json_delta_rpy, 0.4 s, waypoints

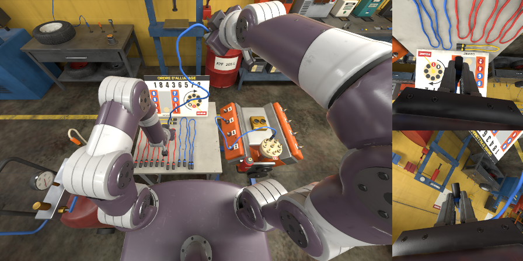R 491 -45 1526, 85 28 -44, -51 62 -60, 15. L 445 150 1060, 65 -1 -76, 10 99 7, 15. Base. Head 0 57. Camera 11 0 1743, 54 0 -84, 0 -100 0

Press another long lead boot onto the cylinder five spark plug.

{"right": {"position": {"x": -10.2, "y": -53.0, "z": -135.2}, "rotation": {"roll": 11.1, "pitch": 19.6, "yaw": -16.1}, "grip": 0.00}, "left": {"position": {"x": 12.2, "y": -2.2, "z": 103.1}, "rotation": {"roll": -2.6, "pitch": 12.2, "yaw": -0.6}, "grip": 0.00}, "base": {"forward": 0.0, "left": -0.1, "turn_left": 0.0}}
